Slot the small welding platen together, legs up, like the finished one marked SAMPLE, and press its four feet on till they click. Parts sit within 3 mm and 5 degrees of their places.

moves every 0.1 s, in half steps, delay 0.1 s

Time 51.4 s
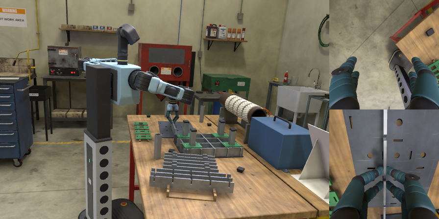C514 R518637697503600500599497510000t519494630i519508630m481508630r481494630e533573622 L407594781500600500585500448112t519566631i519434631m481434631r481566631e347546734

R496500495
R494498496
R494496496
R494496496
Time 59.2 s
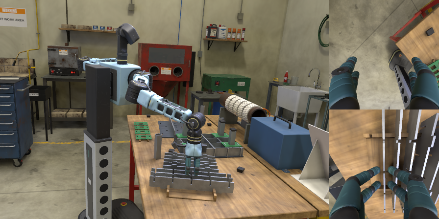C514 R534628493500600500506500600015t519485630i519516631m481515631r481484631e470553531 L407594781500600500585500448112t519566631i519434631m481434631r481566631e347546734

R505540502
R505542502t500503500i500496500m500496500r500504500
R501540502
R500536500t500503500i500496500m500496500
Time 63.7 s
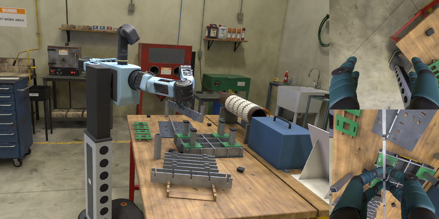C514 R530592632501600500587499549000t519493629i519507630m481507630r481493630e524553555 L408594781500600500585500448112t519566631i519434631m481434631r481566631e347546734

R437498641502526499500
R435508638502526499500
R435522633504524498500e539504650
R439546622504524498500e522506634
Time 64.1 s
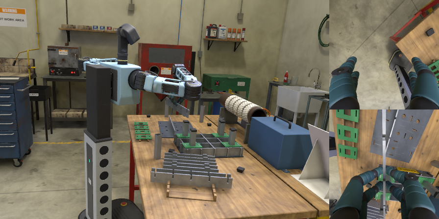C514 R520593655502600499593499536000t519493629i519507630m481507630r481493630e538556580 L407594781500600500585500448112t519566631i519434631m481434631r481566631e347546734

R440568611504522498500e508516623
R445586602502520499500e498532612
R445594597502518499500e489542607
R446598595503518501500e479546605
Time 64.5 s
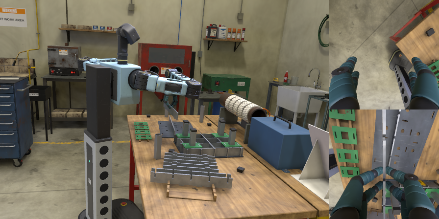C514 R512604673502600499597498524000t519493629i519507630m481507630r481493630e540559601 L407594781500600500585500448112t519566631i519434631m481434631r481566631e347546734

R443598594504518500500e471546602
R445596589504516498500e467544593
R449592580504514498500e463544584
R462584560504510498500
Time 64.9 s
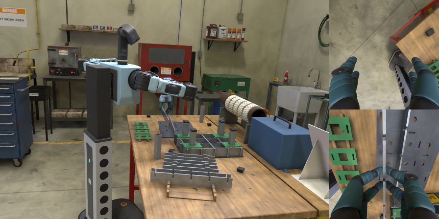C514 R502622690503600499599498513000t519493629i519507630m481507630r481493630e535568622 L407594781500600500585500448112t519566631i519434631m481434631r481566631e347546734

R474574539502508499500
R485558520e478538519
R492542506e486530507
R496524500e492520502
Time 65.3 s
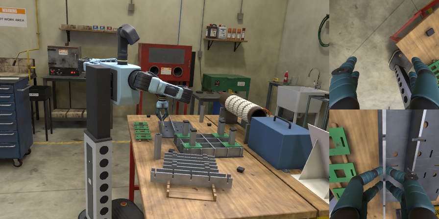C514 R499633695503600499599497510000t519493629i519507630m481507630r481493630e531573627 L407594781500600500585500448112t519566631i519434631m481434631r481566631e347547734

R497510499e497508499
Rt500522487i500463471m500463470e500500500
R499496498
hold
hold
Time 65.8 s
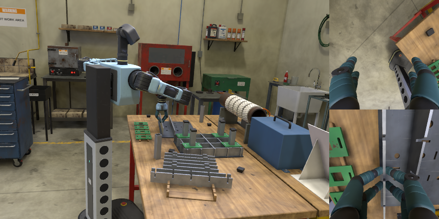C514 R499636696503600500599497510000t519493629i519507630m481507630r481493630e530576627 L407594781500600500585500448112t519566631i519434631m481434631r481566631e347547734

hold
hold
R499494494
hold
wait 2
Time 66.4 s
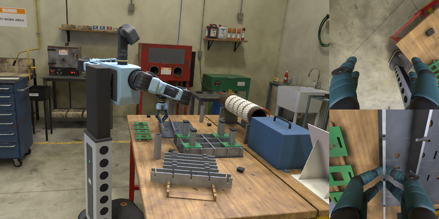C514 R499636695503600500599497510000t519493629i519507630m481507630r481493630e531576626 L407594781500600500585500448112t519566631i519434631m481434631r481566631e347547734

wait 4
R501498497
R505502496501500497500
R505506497
R503508496
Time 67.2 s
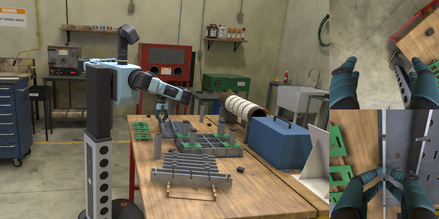C514 R499636695503600500599497510000t519493629i519507630m481507630r481493630e531576626 L407594781500600500585500448112t519566631i519434631m481434631r481566631e347547734

R501506497
R498506496
R496502497
R494500496
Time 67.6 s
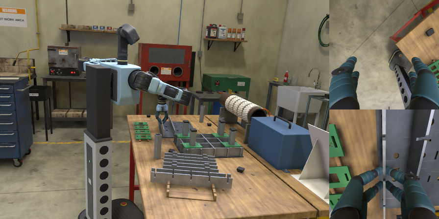C514 R500638695504600500599496510000t519493629i519507630m481507630r481493630e530576626 L407594781500600500585500448112t519566631i519434631m481434631r481566631e347547734

R494498496
R492498497
hold
hold
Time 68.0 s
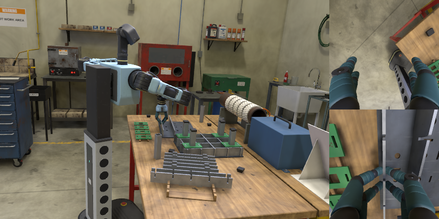C514 R499639695504600500599496510000t519493629i519507630m481507630r481493630e530577626 L407594781500600500585500448112t519566631i519434631m481434631r481566631e347547734

R499498498
R501500497
R504500498
R504500498
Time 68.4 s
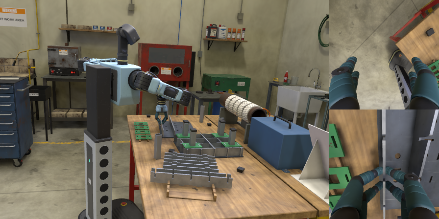C514 R499639695504600500599496510000t519493629i519507630m481507630r481493630e530577626 L407594781500600500585500448112t519566631i519434631m481434631r481566631e347547734

hold
R501498497
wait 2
Rt500512494i500479488m500478488r500520489
Rt500499500i500500501m500500501r500499500
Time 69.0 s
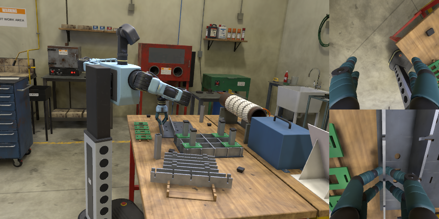C514 R499639695504600500599496510000t519493629i519507630m481507630r481493630e530577626 L407594781500600500585500448112t519566631i519434631m481434631r481566631e347547734

Rt500498500i500502500m500502500r500498500
R501494497t500496500i500504500m500504500r500496500
R500482496
R502464495i500503499m500503499
R506436484500498500500t500498500i500503500m500504500r500498500
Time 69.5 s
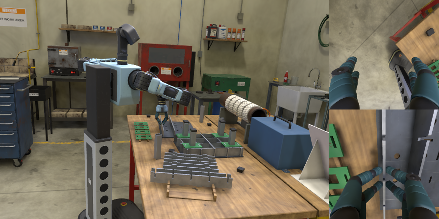C514 R499639695504600500599496510006t519489630i519511631m481511631r481489630e530577626 L407594781500600500585500448112t519566631i519434631m481434631r481566631e347547734

R516416468500496500500t500498501i500503500r500497501
R535414439500490500500t500497501
R552426411498484501500i500502500m500502500e543456409
R564436389498478501500r500498500
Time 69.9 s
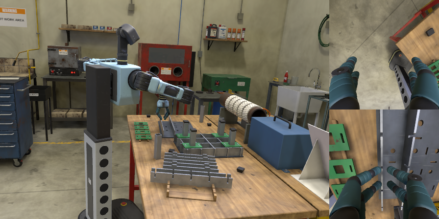C514 R502627691504600501599496512011t519486630i519514631m481514631r481486631e533573622 L407594781500600500585500448112t519566631i519434631m481434631r481566631e347547734

R568444379498476501500
R568446374498476501500r500499500
R565448371498476501500
R563446372498476501500
